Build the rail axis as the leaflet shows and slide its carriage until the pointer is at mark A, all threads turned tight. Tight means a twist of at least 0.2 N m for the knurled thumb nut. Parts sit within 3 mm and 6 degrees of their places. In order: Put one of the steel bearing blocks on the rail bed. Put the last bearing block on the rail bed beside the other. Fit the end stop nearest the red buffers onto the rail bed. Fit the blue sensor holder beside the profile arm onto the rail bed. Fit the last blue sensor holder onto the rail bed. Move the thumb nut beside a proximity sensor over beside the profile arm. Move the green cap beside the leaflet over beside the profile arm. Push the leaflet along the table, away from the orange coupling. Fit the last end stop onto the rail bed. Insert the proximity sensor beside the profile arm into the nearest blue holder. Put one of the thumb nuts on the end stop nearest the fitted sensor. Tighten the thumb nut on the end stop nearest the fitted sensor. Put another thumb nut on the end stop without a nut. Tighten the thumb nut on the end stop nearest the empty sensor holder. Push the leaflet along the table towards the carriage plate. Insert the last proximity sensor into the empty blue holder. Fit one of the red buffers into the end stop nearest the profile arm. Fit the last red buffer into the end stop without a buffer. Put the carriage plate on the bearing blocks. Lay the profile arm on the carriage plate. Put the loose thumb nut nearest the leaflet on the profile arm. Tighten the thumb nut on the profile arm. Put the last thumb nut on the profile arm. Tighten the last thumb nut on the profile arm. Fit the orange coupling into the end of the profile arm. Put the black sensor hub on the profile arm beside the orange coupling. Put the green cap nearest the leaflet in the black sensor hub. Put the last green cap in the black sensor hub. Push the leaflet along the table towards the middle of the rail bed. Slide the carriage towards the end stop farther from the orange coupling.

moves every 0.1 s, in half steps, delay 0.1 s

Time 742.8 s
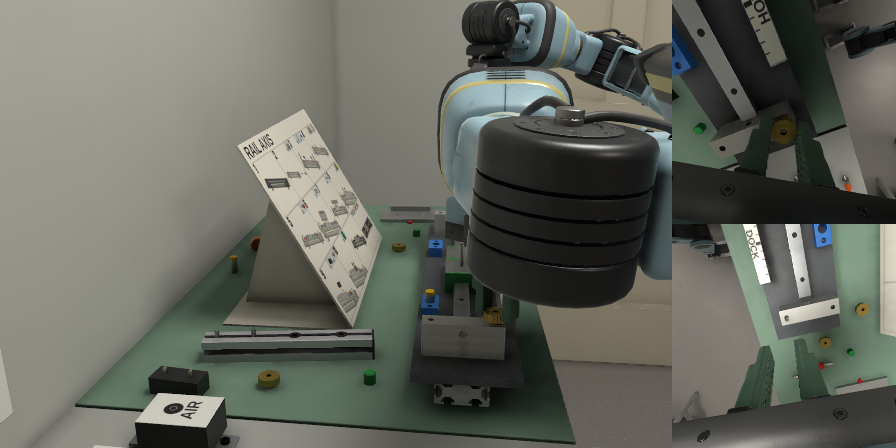C517 R562549530499600500401500517022e627514568 L542574418501600501563501422023e532521341

L493500498501602504500
L492500500501602504500
L492500500501604502500
L492500500501604502500e500500500
L492500502501604502500e500498500
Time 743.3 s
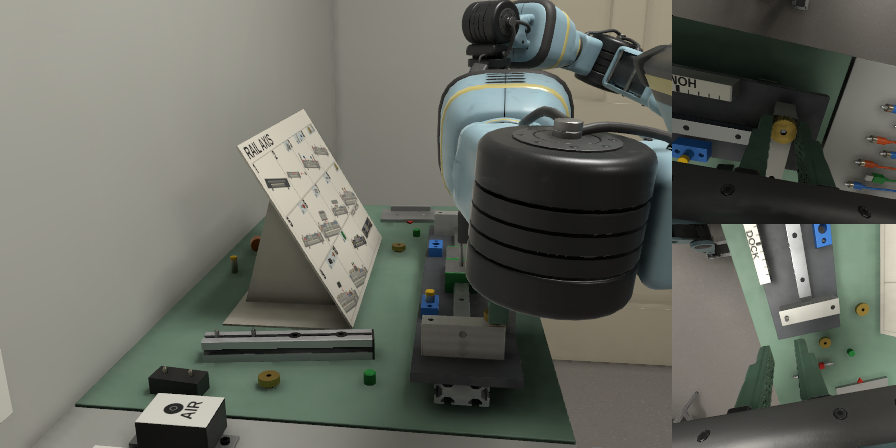C517 R562549530499600500401500517022e627514568 L542574418501600501471501404023e532523341

L492500502503604503500e501500498
L492500502502600501500
L495500504501576502500
L500500500500468500500
hold
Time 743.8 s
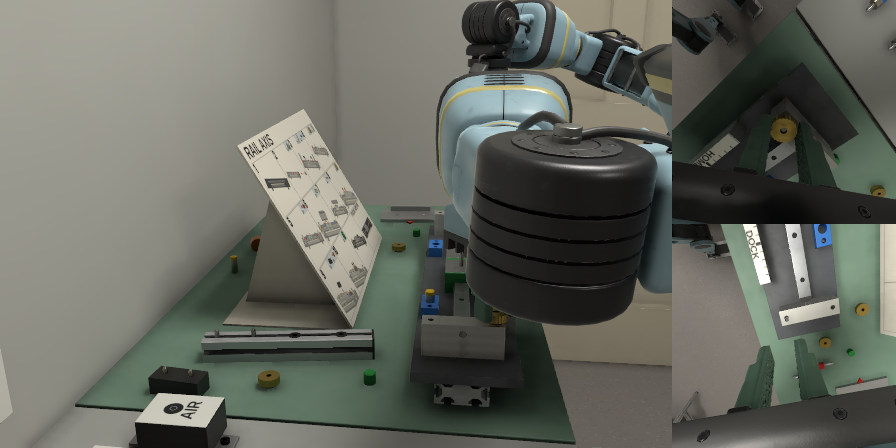C517 R562549530500600500401500517022e627514568 L542574418500600501408501460025e532523341

hold
hold
hold
L500500500500498500513
hold
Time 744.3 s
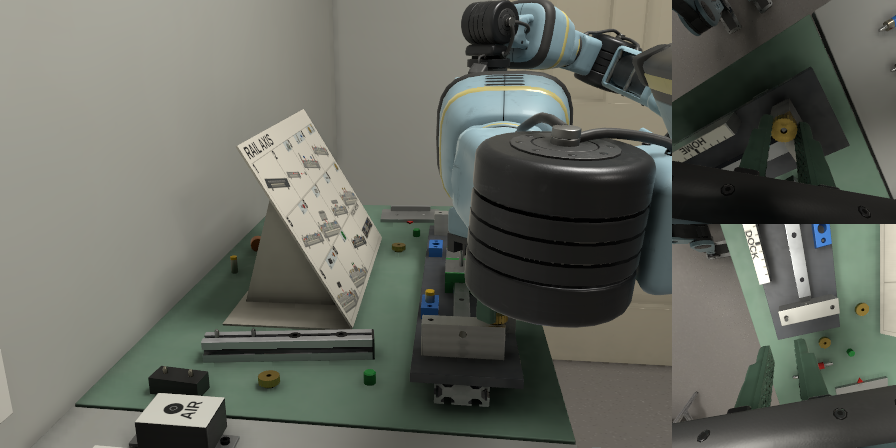C517 R562549530500600500401500517022e627514568 L542574418500600501421501439023e532524341

hold
hold
R497506505500502500520 L499490498
R491522517500504500500 L501470496
R485542534500508500500 L497450482500498500500
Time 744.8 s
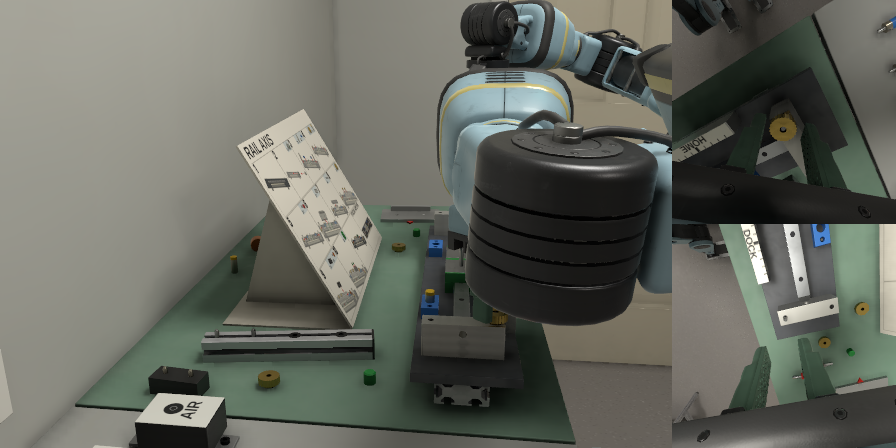C517 R562550531499600500402500518036e627514568 L542573417500600501421501438036e532523341

R477562550500514500500 L494438458498494501500e515458458
R471576563500518500500 L490440430498490501500
R468584568500518500500 L486458404500488500500
R465586566502518501500 L482474391500486500500
R467582564502518501500 L483480384499484498500
